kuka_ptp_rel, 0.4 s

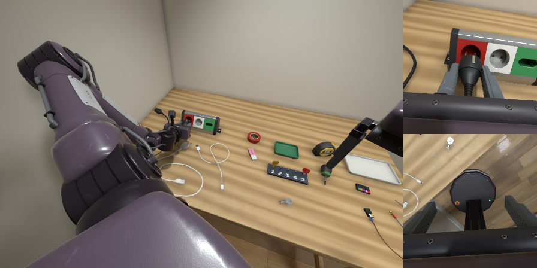R joints 146 12 -102 97 -84 54 172, 376 5 361, 0 0 -100, 0 -100 0, 110. L joints 17 107 -82 117 40 -44 -78, 387 592 58, 72 56 -41, 62 -79 1, 35. Torso joints 671. Camera 102 69 585, 42 57 -71, 81 -59 0

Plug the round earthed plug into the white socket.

R: PTP_REL {A1 0.00, A2 -0.07, A3 -0.01, A4 -0.06, A5 0.00, A6 0.01, A7 -0.01}
L: PTP_REL {A1 6.85, A2 7.63, A3 7.77, A4 4.51, A5 -31.73, A6 6.87, A7 21.51}
L: GRIP(25.3)
